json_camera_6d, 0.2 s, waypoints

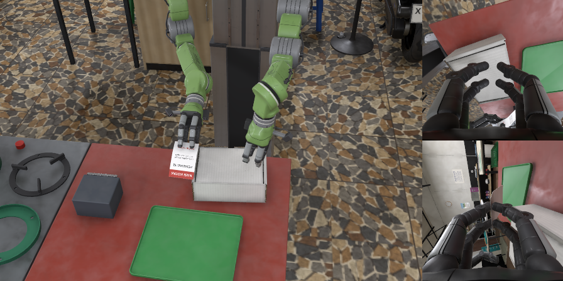R -75 14 1485, -13 83 -54, 8 55 83, 0, tips 18 -7 148, 18 6 146, -18 6 146, -18 -7 147. L 131 52 1450, -10 71 70, -39 61 -68, 13, tips 18 14 147, 18 -14 146, -18 -14 147, -18 14 146. Base. Camera 1179, -4 -74 -68
{"right": {"position": [-0.075, 0.014, 1.485], "rotation": [-0.988, -0.070, 0.138, 0.078, 0.550, 0.831], "gripper": 0.000, "thumb": [0.018, -0.007, 0.148], "index": [0.018, 0.006, 0.146], "middle": [-0.018, 0.006, 0.146], "ring": [-0.018, -0.007, 0.147]}, "left": {"position": [0.131, 0.052, 1.450], "rotation": [0.915, 0.340, -0.219, -0.393, 0.615, -0.684], "gripper": 0.013, "thumb": [0.018, 0.014, 0.147], "index": [0.018, -0.014, 0.146], "middle": [-0.018, -0.014, 0.147], "ring": [-0.018, 0.014, 0.146]}, "base": [0.000, 0.000, 0.000]}

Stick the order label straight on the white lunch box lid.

{"right": {"position": [-0.075, 0.015, 1.485], "rotation": [-0.988, -0.067, 0.141, 0.081, 0.554, 0.829], "gripper": 0.000, "thumb": [0.019, -0.005, 0.147], "index": [0.018, 0.003, 0.145], "middle": [-0.018, 0.002, 0.144], "ring": [-0.018, -0.002, 0.145]}, "left": {"position": [0.131, 0.053, 1.450], "rotation": [0.915, 0.339, -0.220, -0.393, 0.615, -0.684], "gripper": 0.013, "thumb": [0.018, 0.015, 0.147], "index": [0.018, -0.015, 0.146], "middle": [-0.018, -0.014, 0.147], "ring": [-0.018, 0.014, 0.146]}, "base": [-0.011, 0.048, 0.001]}
